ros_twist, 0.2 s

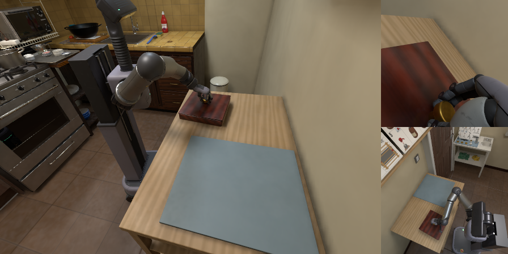R 448 -27 61, 12 1 -99, 98 -18 12, 14, tips 12 26 104, 20 52 105, 6 53 105, -9 36 47. Base. Camera 417 -832 577, -6 75 -66, 100 3 -5

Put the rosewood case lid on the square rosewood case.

twist: {linear: {x: 0.007, y: 0.003, z: -0.013}, angular: {x: -0.03, y: 0.08, z: 0.00}}
gripper: {position: 0.000}
thumb: {thumb_x: 0.000, thumb_y: 0.000, thumb_z: 0.000}
index: {index_x: 0.000, index_y: 0.000, index_z: 0.000}
middle: {middle_x: 0.000, middle_y: 0.000, middle_z: 0.000}
ring: {ring_x: 0.000, ring_y: 0.000, ring_z: 0.000}
cmd_vel: {linear: {x: 0.000, y: 0.000}, angular: {z: 0.00}}
